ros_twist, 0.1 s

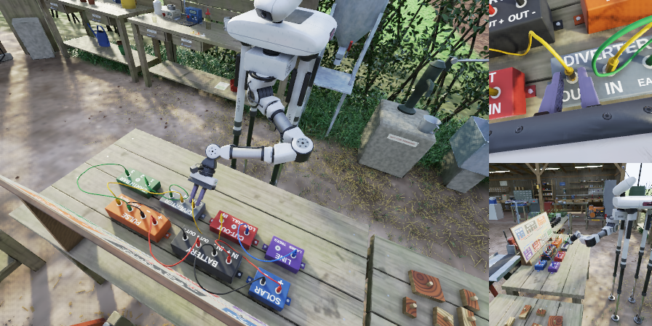R 775 -40 66, 73 0 -68, 0 -100 -1, 22. Base. Camera 1208 311 854, -67 -24 -71, -42 90 9

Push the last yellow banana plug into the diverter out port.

twist: {linear: {x: -0.106, y: 0.001, z: 0.057}, angular: {x: 0.01, y: 0.14, z: 0.00}}
gripper: {position: 0.022}
cmd_vel: {linear: {x: 0.000, y: 0.000}, angular: {z: 0.00}}
